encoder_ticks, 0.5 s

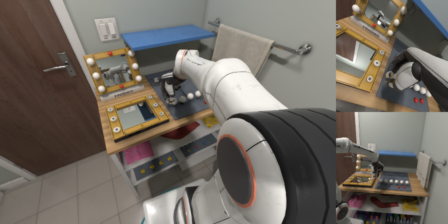R joints 14 -10 118 2 43 -34, 559 -71 109, -1 -1 -100, 100 1 -1, 26, tips 22 43 176, 34 90 178, 9 92 178, -15 60 79, -31 59 72. Torso joints 335. Base. Head -20 45. Camera 17 129 584, 67 -24 -71, -34 -94 0
2205,1931,3393,2072,2537,1664,26,22,43,176,34,90,178,9,92,178,-15,60,79,-31,59,72,335,0,0,2048,1825,2559

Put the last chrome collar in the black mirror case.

2155,1875,3470,2070,2511,1699,12,22,51,175,33,88,177,9,86,177,-15,61,79,-31,59,72,335,0,0,2048,1826,2559
